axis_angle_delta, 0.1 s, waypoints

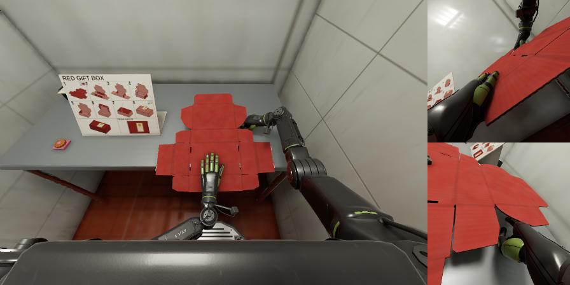R 626 -190 786, 6 11 -99, 57 81 12, 0, tips 32 84 88, 26 141 100, 5 40 64, -10 38 59, -21 38 54. L 392 -2 739, 69 -3 -72, -72 2 -69, 29, tips 55 -104 74, 26 -144 96, 5 -154 101, -18 -146 97, -40 -123 84. Base. Head 0 54. Camera 94 0 1406, 59 0 -80, 0 -100 0

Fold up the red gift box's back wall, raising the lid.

right position: 0.0 2.2 0.7; rotation: 0.78 -0.61 0.15 3.3; thumb: 0.0 0.0 0.0; index: 0.0 0.0 0.0; middle: 0.0 -0.1 0.0; ring: 0.0 0.0 0.0; little: 0.0 0.0 0.0
left position: -0.5 0.1 -0.9; rotation: 0.20 0.98 0.00 5.1; gripper: 2.9; thumb: 0.3 0.2 0.2; index: 0.0 0.2 0.2; middle: 0.0 0.3 0.3; ring: 0.0 0.1 0.0; little: 0.0 0.1 0.0
base: 0.0 0.0 0.1
